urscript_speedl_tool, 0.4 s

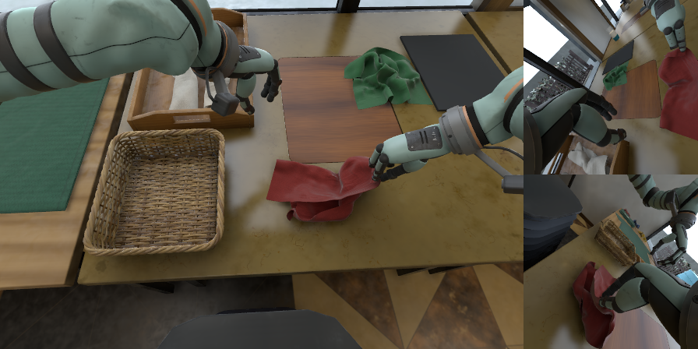R 203 377 206, -6 100 1, -99 -6 11, 0, tips 12 31 105, 14 42 105, 5 38 52. L 0 311 308, 7 100 6, -73 9 -68, 27, tips 13 -20 104, 18 -59 105, 4 -59 105. Base. Head -3 46. Camera 483, 1 88 48, 100 -1 0

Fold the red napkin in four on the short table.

speedl(in_tool([-0.005, -0.067, 0.042, -0.08, 0.01, 0.03]), a=5) # right
rq_move(255) # right
set_thumb([0.000, 0.000, 0.000]) # right
set_index([0.000, 0.000, 0.000]) # right
set_middle([0.000, 0.000, 0.000]) # right
speedl(in_tool([0.000, 0.000, 0.000, 0.00, 0.00, 0.00]), a=5) # left
rq_move(170) # left
set_thumb([0.000, 0.000, 0.000]) # left
set_index([0.000, 0.000, 0.000]) # left
set_middle([0.000, 0.000, 0.000]) # left
set_base([0.000, 0.000, 0.000])
set_head([0.00, 0.00])
